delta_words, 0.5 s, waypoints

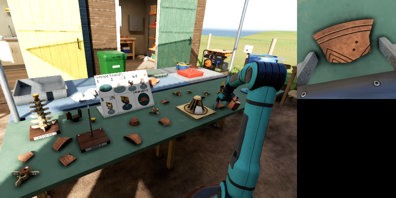R 609 583 1181, -7 98 20, 93 0 36, 110. Base. Camera 599, 1 41 91, 100 -3 0

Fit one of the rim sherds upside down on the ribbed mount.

R right 0 close 44
